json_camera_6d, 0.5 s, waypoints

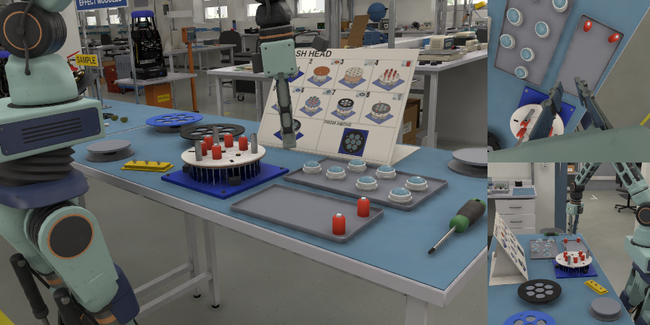R 88 -55 936, 15 95 29, -7 30 -95, 31. Base. Camera 371, -6 -95 -30
{"arm": {"position": [0.088, -0.055, 0.936], "rotation": [0.987, -0.118, -0.111, -0.071, 0.302, -0.951], "gripper": 0.031}, "base": [0.000, 0.000, 0.000]}

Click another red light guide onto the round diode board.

{"arm": {"position": [0.176, -0.013, 0.875], "rotation": [0.975, -0.175, -0.136, -0.078, 0.302, -0.950], "gripper": 0.031}, "base": [0.000, 0.000, 0.000]}
